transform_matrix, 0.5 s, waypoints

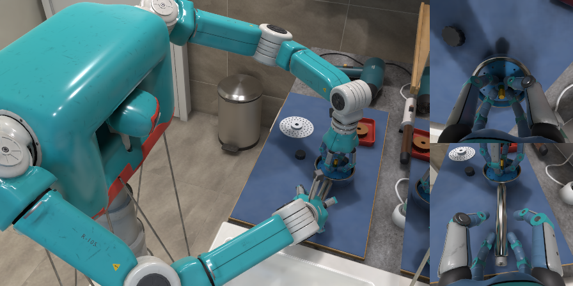R 508 93 49, 9 77 -64, 64 -53 -55, 46, tips 0 -36 123, 35 0 123, 0 24 125, -24 0 125. L 529 256 48, 0 0 -100, 38 92 0, 16, tips 0 15 122, 15 0 122, 0 -15 122, -15 0 122. Base. Camera 544 -600 832, -28 70 -66, 93 36 -2
right matrix: 0.759 0.644 0.093 0.508 0.358 -0.533 0.767 0.093 0.544 -0.549 -0.635 0.049; gripper: 0.046; thumb: 0.000 -0.036 0.123; index: 0.035 0.000 0.123; middle: 0.000 0.024 0.125; ring: -0.024 0.000 0.125
left matrix: -0.924 0.383 0.001 0.529 0.383 0.924 -0.001 0.256 -0.001 -0.001 -1.000 0.048; gripper: 0.016; thumb: 0.000 0.015 0.122; index: 0.015 0.000 0.122; middle: 0.000 -0.015 0.122; ring: -0.015 0.000 0.122
base: 0.000 0.000 0.000

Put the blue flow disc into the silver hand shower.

right gripper: 0.032; index: 0.036 0.000 0.124; middle: 0.000 0.016 0.123; ring: -0.016 0.000 0.123
left matrix: -0.924 0.383 0.001 0.530 0.383 0.924 -0.003 0.256 -0.003 -0.002 -1.000 0.047; gripper: 0.021; thumb: 0.000 0.018 0.122; index: 0.018 0.000 0.122; middle: 0.000 -0.018 0.122; ring: -0.018 0.000 0.122
